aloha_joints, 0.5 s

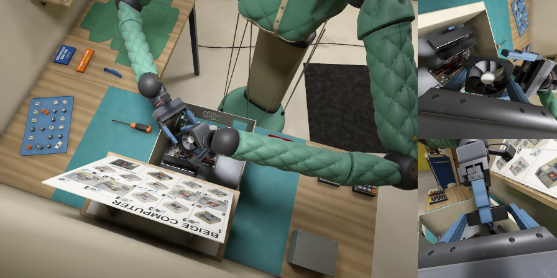R joints 34 42 -53 117 86 -32 -50, 673 13 284, 23 93 -29, 95 -16 25, 95. L joints 60 47 -75 116 82 -52 47, 680 36 269, 9 -66 -75, -29 -73 61, 79. Torso joints 915. Base. Camera 901 297 1138, -28 -23 -93, -60 80 -1
[1.049, 0.824, -1.310, 2.030, 1.430, -0.907, 0.817, 0.72, 0.602, 0.737, -0.929, 2.042, 1.500, -0.566, -0.867, 0.86, 0.915, 0.000, 0.000, 0.000]

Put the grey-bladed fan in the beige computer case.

[1.049, 0.824, -1.310, 2.030, 1.430, -0.907, 0.816, 0.63, 0.604, 0.738, -0.932, 2.045, 1.479, -0.567, -0.840, 0.36, 0.915, 0.000, 0.000, 0.000]
